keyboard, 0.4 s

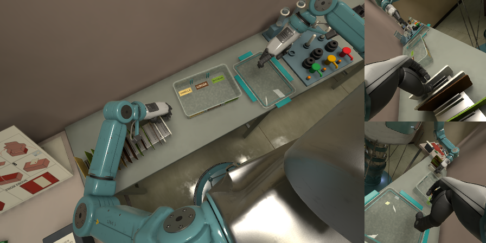R 283 645 447, 0 100 0, -88 0 -47, 36, tips 15 12 112, 15 82 113, 6 44 74. L -114 743 272, 2 100 2, -85 3 -53, 14, tips 15 -32 124, 21 -62 125, 4 -62 125. Base. Camera 786, -5 94 33, 100 5 0

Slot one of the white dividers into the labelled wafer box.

L> x10 thumb 0 -5 0 index 0 7 0 middle 0 6 0
